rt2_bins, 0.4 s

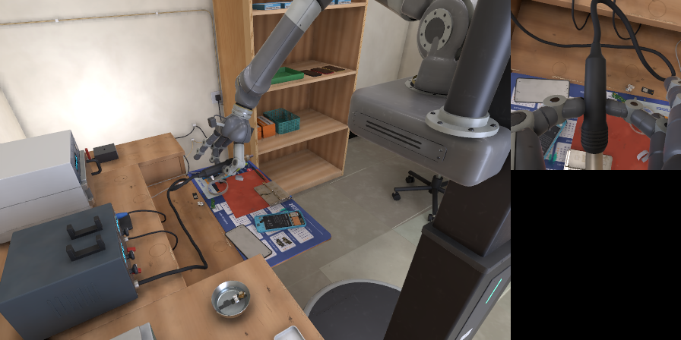R 466 347 193, -4 48 -88, 99 14 3, 21, tips 0 -25 157, 30 100 174, 0 20 160, -30 96 176. Camera -265 603 662, 75 -39 -53, -48 -88 -4

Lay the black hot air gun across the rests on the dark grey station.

0 106 150 159 132 141 74 244 128 128 128 128 124 130 128 128 128 128 127 129
